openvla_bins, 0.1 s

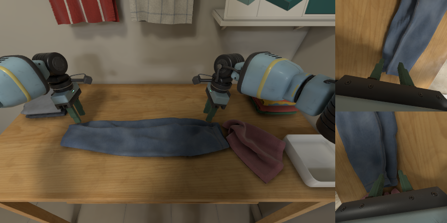R 160 11 631, -16 76 63, -2 -64 77, 39. L -346 18 620, 12 81 58, 12 57 -81, 38. Base. Head 0 45. Camera 520, 0 -71 -71

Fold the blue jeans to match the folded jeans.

119 128 127 130 129 128 90 138 128 127 132 129 130 96 128 128 128 128 128
